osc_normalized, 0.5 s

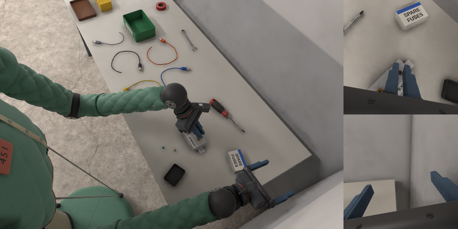R 787 -241 141, 100 0 -7, 2 -98 20, 110. L 648 22 82, 35 -43 -83, -77 -63 0, 9. Camera 385 -319 908, 20 48 -85, 92 -39 0

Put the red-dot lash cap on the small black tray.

[0.000, 0.000, 0.000, 0.000, 0.000, 0.000, -1.00, -0.002, 0.001, 0.070, 0.000, 0.000, 0.000, 1.00]
